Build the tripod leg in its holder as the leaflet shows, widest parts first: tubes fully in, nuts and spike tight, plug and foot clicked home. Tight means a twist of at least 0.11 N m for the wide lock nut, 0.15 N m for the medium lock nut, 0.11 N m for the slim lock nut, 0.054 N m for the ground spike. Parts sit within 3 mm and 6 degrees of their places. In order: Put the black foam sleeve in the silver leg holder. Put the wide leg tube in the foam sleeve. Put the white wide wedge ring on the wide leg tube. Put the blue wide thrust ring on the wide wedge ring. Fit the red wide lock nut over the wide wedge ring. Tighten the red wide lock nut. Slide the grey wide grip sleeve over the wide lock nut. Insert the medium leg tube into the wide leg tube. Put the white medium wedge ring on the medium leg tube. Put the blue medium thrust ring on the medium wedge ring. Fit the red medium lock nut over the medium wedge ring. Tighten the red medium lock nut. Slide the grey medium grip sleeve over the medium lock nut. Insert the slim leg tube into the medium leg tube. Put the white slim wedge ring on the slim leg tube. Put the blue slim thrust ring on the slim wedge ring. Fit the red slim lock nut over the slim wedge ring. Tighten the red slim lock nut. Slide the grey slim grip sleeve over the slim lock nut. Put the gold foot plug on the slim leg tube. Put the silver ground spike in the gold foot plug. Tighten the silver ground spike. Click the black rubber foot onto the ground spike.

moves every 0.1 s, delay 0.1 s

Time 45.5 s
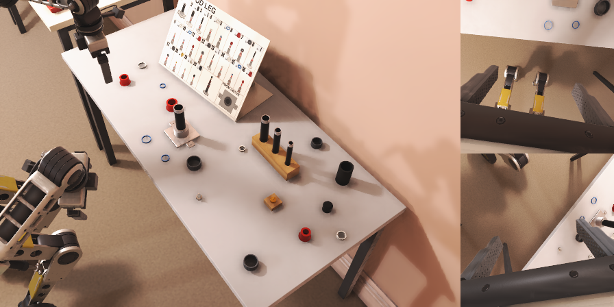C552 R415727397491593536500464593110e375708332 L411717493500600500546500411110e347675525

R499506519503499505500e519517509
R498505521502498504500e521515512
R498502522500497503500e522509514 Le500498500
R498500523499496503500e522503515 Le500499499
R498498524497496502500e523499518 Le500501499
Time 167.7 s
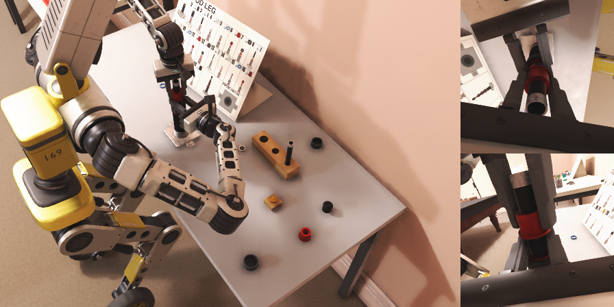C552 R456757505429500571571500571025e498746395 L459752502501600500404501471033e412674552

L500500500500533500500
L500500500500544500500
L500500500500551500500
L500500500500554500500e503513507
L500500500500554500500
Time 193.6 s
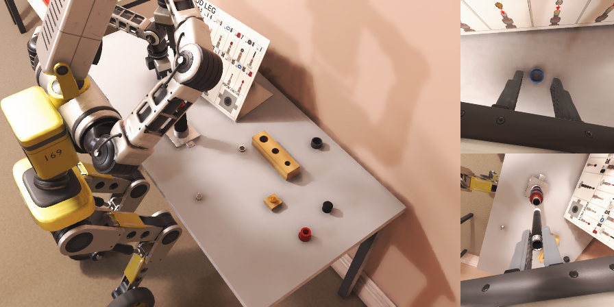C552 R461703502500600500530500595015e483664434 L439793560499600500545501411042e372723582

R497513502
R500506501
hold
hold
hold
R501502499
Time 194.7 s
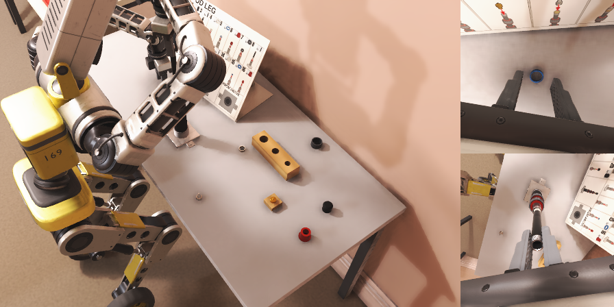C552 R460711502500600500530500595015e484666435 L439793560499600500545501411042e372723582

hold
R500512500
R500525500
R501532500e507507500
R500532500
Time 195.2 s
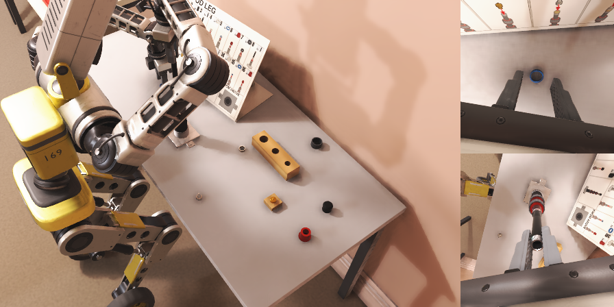C552 R460718502500600500530500595015e486668435 L439793560499600500545501411042e372723582

R500530500
R500526500
R500516500
R500506500500500500514
R500502500
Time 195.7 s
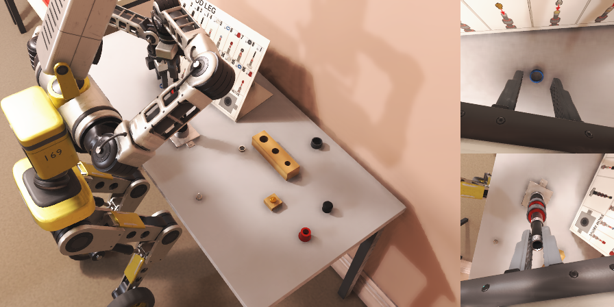C552 R460731502500600500530500595015e489672436 L439793560499600500545501411042e372723582

hold
hold
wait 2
R500498500
R500492500
R500485500
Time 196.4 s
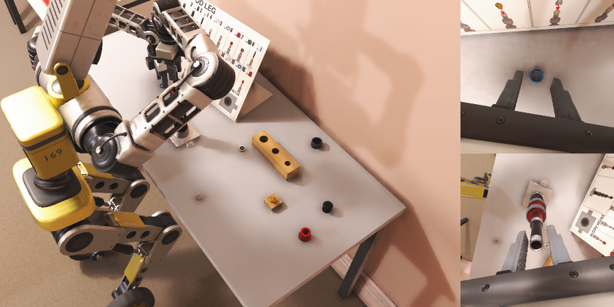C552 R460731502500600500530500595029e489672436 L439793560499600500545501411042e372723582

R500479500
R501476500
R505479498
R512486496500499500500e500496491
R525499492500498500500
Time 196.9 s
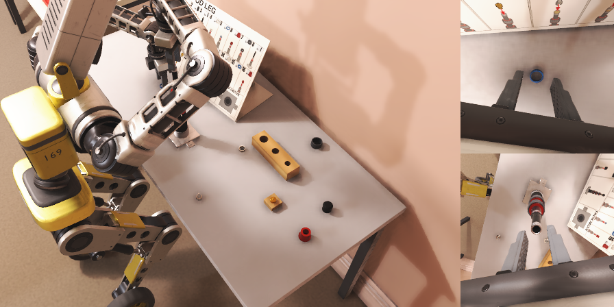C552 R461721502500600500530500595029e488670435 L439793560500600500545501411042e372723582

R537512488500497500500
R543524485500496500500
R544532485500495500513
R543537486500495499500
R541539486500495499500e514522481
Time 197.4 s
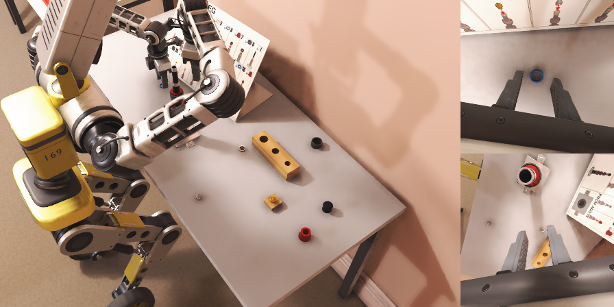C552 R480728495500600500524500597038e496677425 L439793560500600500545501411042e372723582

R538542487500495500500e512522484
R534545488500495500500e511524487
R531548490500495500500e511526490
R527550491500496500500e509524493
R523552492500496499500
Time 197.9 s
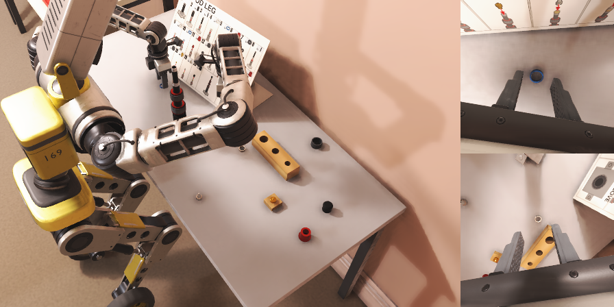C552 R500752489499600500514500599042e503691417 L439793560499600500545501411042e372723582

R519554494500495499500
R514555496500496500500
R509555497500496500500
R505547498
R502535499501498499500
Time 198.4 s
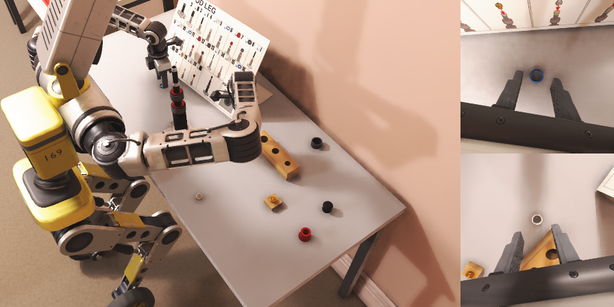C552 R509779486499600499507501600042e506705417 L439793560499600500545501411042e372723582

R500519500
R500507501
hold
R500500500
hold
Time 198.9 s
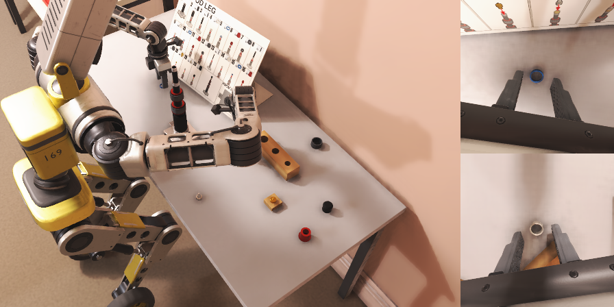C552 R510792486500600500504500600042e507710419 L439793560499600500545501411042e372723582

hold
R500508500
R500516499e500504504
R499514499
R499505500500500500460
R500501500500500500460
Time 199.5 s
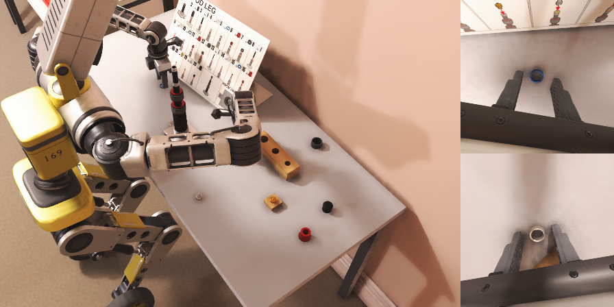C552 R509797485500600500505500600037e507711420 L439793560499600500545501411042e372724582

R500500500500500500479
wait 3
R500498500
R500483500
R499466501
R496450502
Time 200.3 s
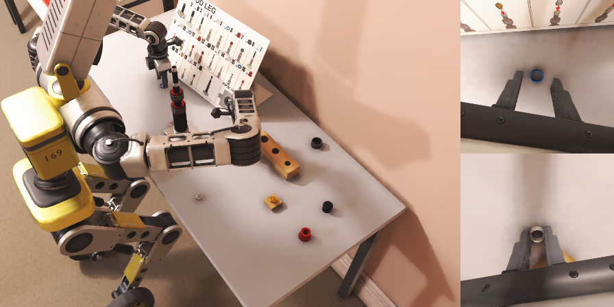C552 R509794485500600500505500600020e507710419 L439793560499600500545501411042e372724582

R492441503
R487438504
R482440506e493470500
R477442508e492470505
R473444509e491472508
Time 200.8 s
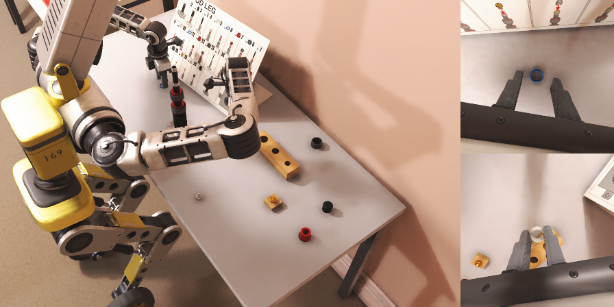C552 R504763487501600501505499600020e504696416 L439793560499600500545501411042e372723582

R469447510e489473511
R465449512e487473514
R462452514e486474517
R459454515e484474520
R455458515e482475522
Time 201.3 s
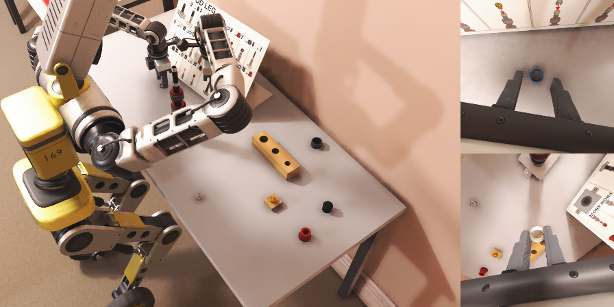C552 R486734493501600500505500600020e498681422 L439793560499600500545501411042e372723582

R453463516e480476523
R456474515e480481523
R461485513e483486521
R475501509500500501500e491495514
R488513505
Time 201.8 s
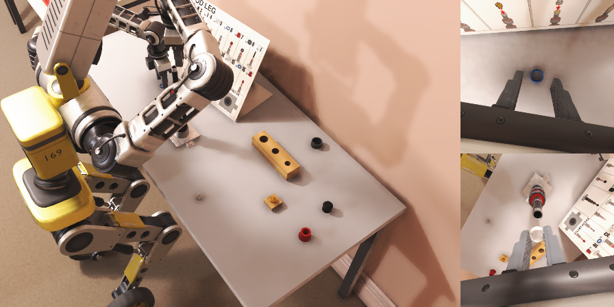C552 R462717501501600500505500600020e488670434 L439793560499600500545501411042e372723582

R497513501
R500505500
R500501500
hold
hold
hold
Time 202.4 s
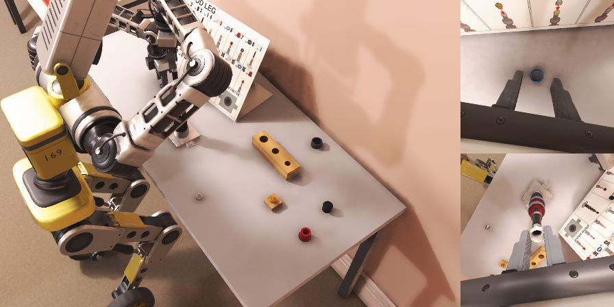C552 R459721502500600500505500600020e488670436 L439793560500600500545501411042e372723582

R502502499501500514500
R503504499501500526500
R504505499501500521500
R500504500500500509500
R497502500
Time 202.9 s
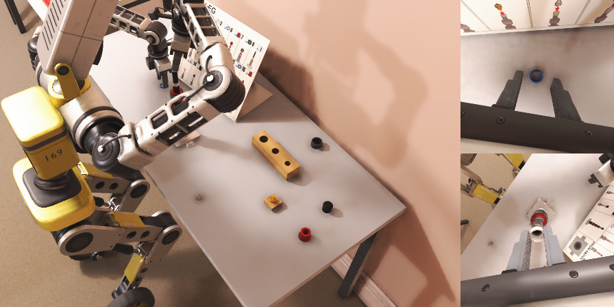C552 R460723502474597501505500600020e495679433 L439793560499600500545501411042e372723582

R498501500500500497500
R499502500500500485500
R499502500499500475500
R499502500499500480500e482478508
R501501500
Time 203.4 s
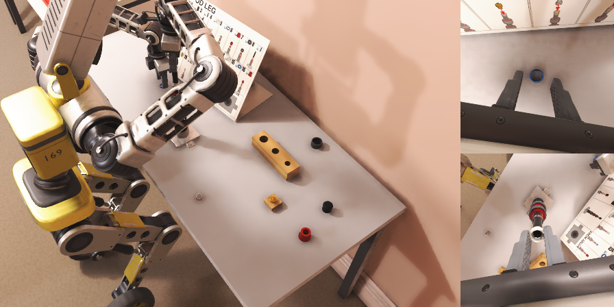C552 R459724502497600500504500600020e491674435 L438793560500600500545501411042e372723582

R502501500500500499500
hold
hold
R500512500 L500507500
R500524500 L499514501
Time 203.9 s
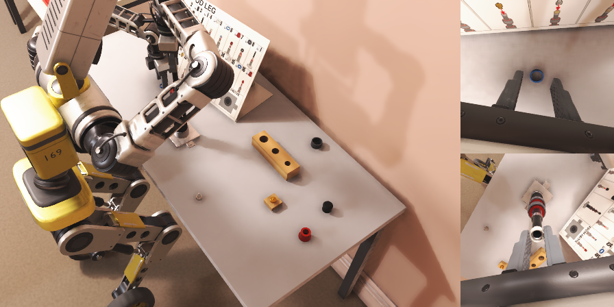C552 R460725502500600500505500600020e489671436 L439793560500600500545501411042e372723582

R500529500 L499512501
R500526500 L500504500500500499460
R500517499 L500500500500500499460
R500506500500500500514 L500500500500499500473
hold
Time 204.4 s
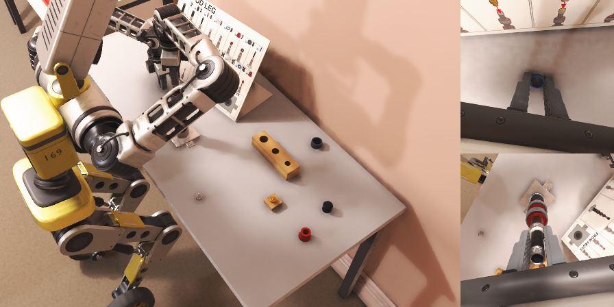C552 R460737502500600500505500600020e492676437 L438797560500600500545500411020e371725582

R500501500
hold
L500498500
L500485499
R500498500e497496499 L501468498
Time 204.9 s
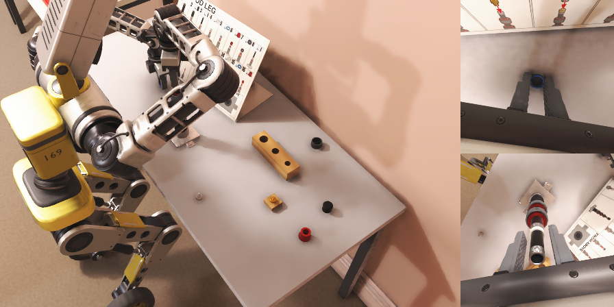C552 R460737502500600500505500600034e492676437 L438796560500600500546501411020e372725582

R500487500 L502454496
R500474500 L503445492
R500465500 L504442487
R501463499 L506444483
R506468494 L509446479e518475498
